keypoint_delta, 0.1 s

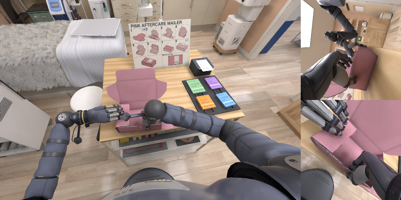R -19 576 249, 3 95 -32, -23 32 92, 0, tips 15 32 123, 20 45 124, 4 43 122, -12 43 120, -27 49 109. L -160 534 298, 62 56 55, -78 53 34, 43, tips 14 -19 124, 21 -80 125, 4 -73 125, -12 -72 122, -27 -74 109. Base. Head -8 54. Camera 1482, 0 81 59, 100 0 0

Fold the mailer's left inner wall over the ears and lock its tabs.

R500504500500500498500500498t500528488i499490495m501492495l500501500 L490499509526501477511495480t501499500i500501500m500499500r500500500l500500500 B500500500
